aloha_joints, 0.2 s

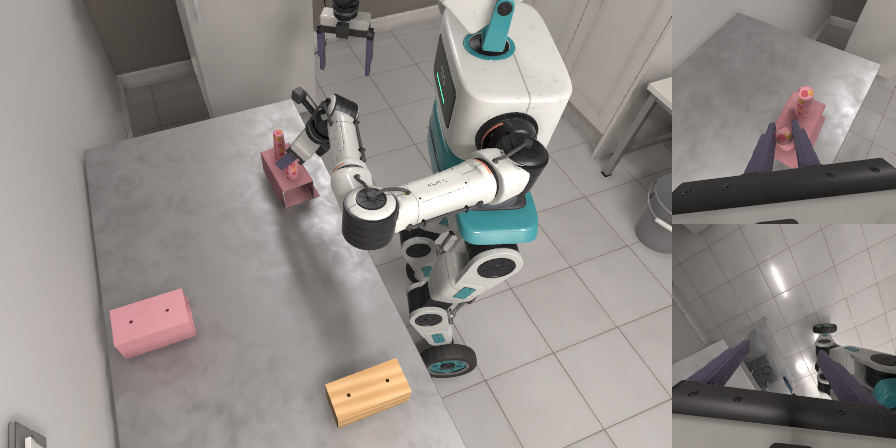R joints 62 81 -53 126 -87 100 -31, 336 -356 119, -1 0 -100, -97 26 1, 120. L joints 96 29 -99 116 60 -65 65, 495 5 122, 50 -29 -82, -50 -86 0, 27. Torso joints 370. Base. Camera 396 868 1027, -2 -59 -81, -100 3 0
[1.679, 0.512, -1.722, 2.032, 1.055, -1.136, 1.142, 0.21, 1.085, 1.421, -0.930, 2.200, -1.525, 1.747, -0.546, 0.94, 0.370, 0.000, 0.000, 0.000]

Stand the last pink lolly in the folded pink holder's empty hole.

[1.680, 0.511, -1.722, 2.031, 1.057, -1.136, 1.141, 0.44, 1.085, 1.421, -0.930, 2.200, -1.525, 1.747, -0.546, 0.94, 0.370, 0.000, 0.000, 0.000]
